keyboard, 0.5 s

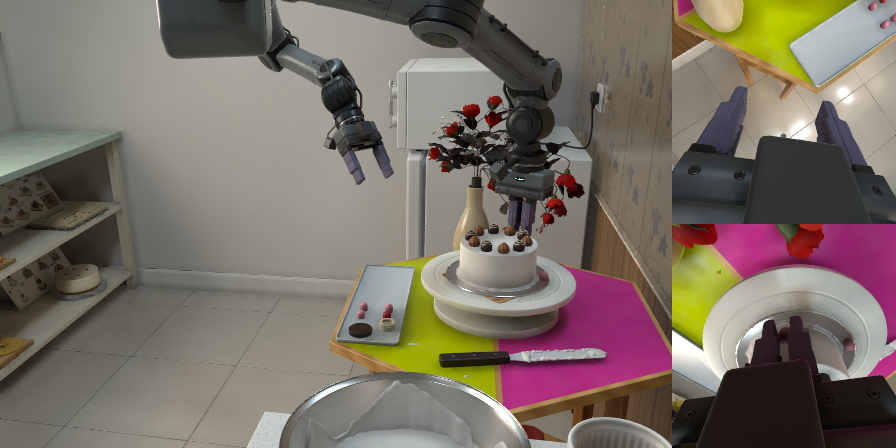R 341 425 1129, -3 100 -3, 78 0 -63, 13. L 74 370 1377, 35 79 -51, -82 0 -57, 70. Base. Camera 553, -1 33 94, 100 3 0

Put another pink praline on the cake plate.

R> a4 f35 s4 x3
